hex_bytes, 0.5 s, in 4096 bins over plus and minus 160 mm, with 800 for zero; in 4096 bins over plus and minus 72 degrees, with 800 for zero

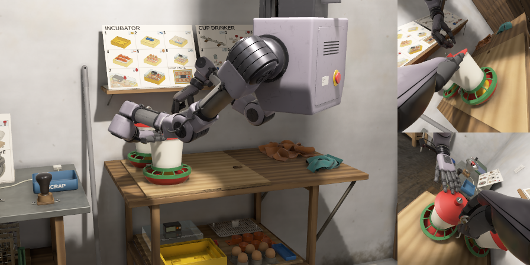R -62 379 2037, 0 100 0, -96 0 -28, 12, tips 15 35 124, 22 60 125, 5 63 125, -12 43 56, -28 40 50. L -190 488 1865, 11 91 40, -45 40 -80, 31, tips 55 -104 74, 30 -144 96, 5 -156 98, -20 -144 98, -44 -122 85. Base. Camera 641, 0 21 98, 100 0 0

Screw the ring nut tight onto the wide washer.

931B746958037F84BCFE87FF7F4801800800800800800800800800800800800800800800800800800800B628008008008037F97F380081C81D800800800800800800800800800
